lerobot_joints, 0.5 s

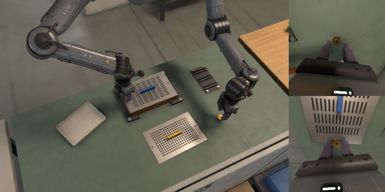R joints 72 58 -115 124 -60 -30 -134, 281 -265 67, 0 0 -100, 97 24 0, 29. L joints 32 -4 -3 58 -69 -92 -34, 551 120 58, 0 0 -100, 95 -31 0, 42. Torso joints 577. Base. Camera 924 -453 1087, -50 22 -84, 41 91 0
{"right_j1.pos": 71.6, "right_j2.pos": 58.0, "right_j3.pos": -114.8, "right_j4.pos": 123.8, "right_j5.pos": -59.5, "right_j6.pos": -29.8, "right_j7.pos": -134.3, "right_grip.pos": 31, "left_j1.pos": 32.4, "left_j2.pos": -4.2, "left_j3.pos": -3.0, "left_j4.pos": 58.2, "left_j5.pos": -69.3, "left_j6.pos": -92.0, "left_j7.pos": -33.8, "left_grip.pos": 44, "t1.pos": 577.4, "forward.pos": 0.0, "left.pos": 0.0, "turn_left.pos": 0.0}

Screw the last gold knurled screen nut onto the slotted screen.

{"right_j1.pos": 71.6, "right_j2.pos": 58.0, "right_j3.pos": -114.8, "right_j4.pos": 123.9, "right_j5.pos": -59.5, "right_j6.pos": -29.9, "right_j7.pos": -134.3, "right_grip.pos": 21, "left_j1.pos": 33.0, "left_j2.pos": 0.5, "left_j3.pos": -13.7, "left_j4.pos": 53.4, "left_j5.pos": -60.7, "left_j6.pos": -81.0, "left_j7.pos": -36.2, "left_grip.pos": 44, "t1.pos": 577.4, "forward.pos": -0.1, "left.pos": 0.0, "turn_left.pos": 0.0}
